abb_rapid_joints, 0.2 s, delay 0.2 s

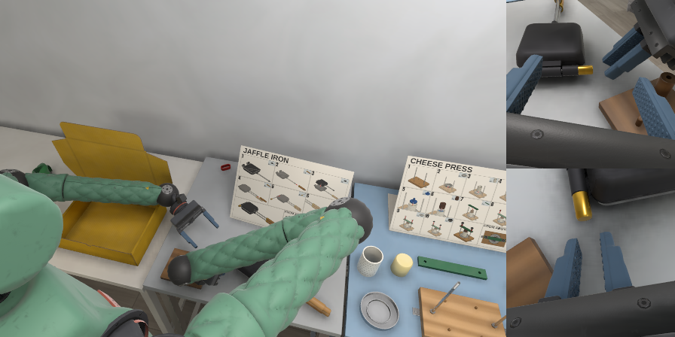R joints 80 18 -130 128 -151 94 135, 501 -29 32, 58 -18 -80, -18 -98 10, 20. L joints 42 52 -75 110 -46 46 -104, 563 62 102, -25 -93 -27, -93 31 -20, 90. Torso joints 843. Base. Camera 45 -408 1136, 61 33 -72, 46 -89 -1
T_ROB_R: MoveAbsJ [79.9,17.9,-130.1,127.7,-150.6,94.4,135.0], vmax, fine, tool0;
T_ROB_R: g_MoveTo 20.1;
T_ROB_L: MoveAbsJ [42.4,51.8,-75.0,109.5,-45.6,45.8,-103.9], vmax, fine, tool0;
T_ROB_L: g_MoveTo 90.0;
Set_torso [843.1];
Set_base [0.0,0.0,0.0];

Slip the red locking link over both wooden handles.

T_ROB_R: MoveAbsJ [83.7,20.2,-125.1,130.0,-143.3,94.9,134.7], vmax, fine, tool0;
T_ROB_L: MoveAbsJ [42.5,51.7,-75.0,109.5,-45.7,45.8,-103.8], vmax, fine, tool0;
